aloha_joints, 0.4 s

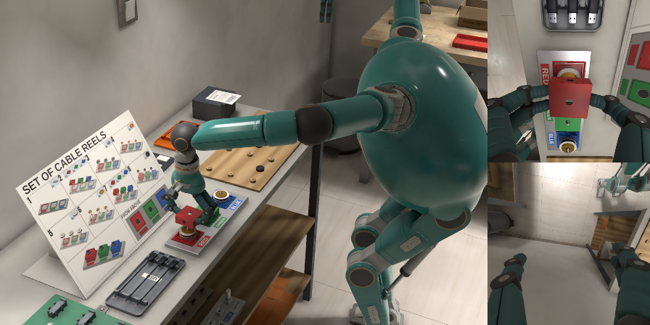R joints -61 99 115 97 110 -115 -75, 334 -508 274, 0 0 -100, 0 100 0, 126, tips 0 -75 146, 12 74 147, -12 74 147. L joints 124 94 -111 73 -68 77 -15, 522 545 66, 0 0 -100, 97 -25 0, 50, tips 0 34 133, 12 -32 132, -12 -32 132. Torso joints 374. Base. Camera 58 1808 1058, 21 -82 -53, -97 -25 0
[2.159, 1.641, -1.944, 1.270, -1.192, 1.343, -0.266, 0.39, 0.000, 0.034, 0.133, 0.012, -0.032, 0.132, -0.012, -0.032, 0.132, -1.060, 1.721, 2.012, 1.693, 1.922, -2.011, -1.316, 1.00, 0.000, -0.075, 0.146, 0.012, 0.074, 0.147, -0.012, 0.074, 0.147, 0.374, 0.000, 0.000, 0.000]

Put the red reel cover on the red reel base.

[2.135, 1.629, -1.944, 1.213, -1.175, 1.332, -0.280, 0.27, 0.000, 0.027, 0.131, 0.012, -0.028, 0.131, -0.012, -0.027, 0.131, -1.059, 1.722, 2.013, 1.692, 1.921, -2.011, -1.316, 1.00, 0.000, -0.075, 0.146, 0.012, 0.074, 0.147, -0.012, 0.074, 0.147, 0.374, 0.000, 0.000, 0.000]
